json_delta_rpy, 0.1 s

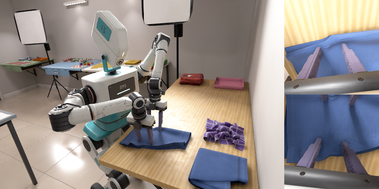R 391 -92 803, -6 20 -98, 96 28 0, 55. L 357 23 804, 5 -17 -98, 96 28 0, 55. Base. Camera 924 -619 1369, -66 65 -38, 73 68 -8

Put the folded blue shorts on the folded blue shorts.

{"right": {"position": {"x": -0.1, "y": 0.5, "z": -2.1}}, "left": {"position": {"x": 0.0, "y": 0.0, "z": -0.5}}}
